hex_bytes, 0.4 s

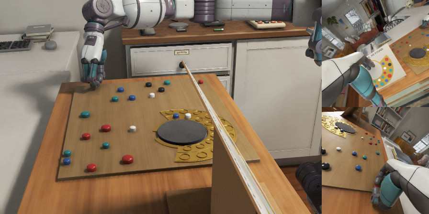R -221 465 1171, 0 100 0, -22 0 -98, 2, tips 24 40 134, 27 70 136, 9 55 93. L 283 158 525, 0 100 0, 99 0 13, 119, tips 21 14 152, 30 -130 154, 6 -130 154. Base. Camera 479, -1 43 90, 100 2 0

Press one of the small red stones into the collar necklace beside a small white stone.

7FC7F77CB800800800FFF7FE81E7E57FC7EA7E88007F27D0800800800800800800000800800800800800800800800800800800800
